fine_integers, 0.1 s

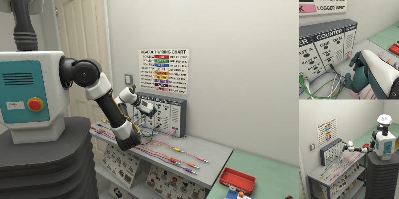R 403 -463 177, 48 -13 -87, -25 -97 1, 11, tips 17 28 106, 18 66 108, 7 43 74, -10 40 66, -21 39 59. Base. Camera -691 -327 595, 95 -13 -28, -14 -99 -2
40279,-46263,17651,29454,-3765,7803,1140,1733,2825,10613,1755,6582,10784,659,4350,7400,-979,4008,6601,-2138,3913,5948,0,0,0

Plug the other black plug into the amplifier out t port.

40292,-46274,17639,29447,-3760,7784,1142,1720,2794,10649,1730,6621,10758,659,4354,7414,-984,4015,6545,-2093,3894,5898,2892,3265,-340
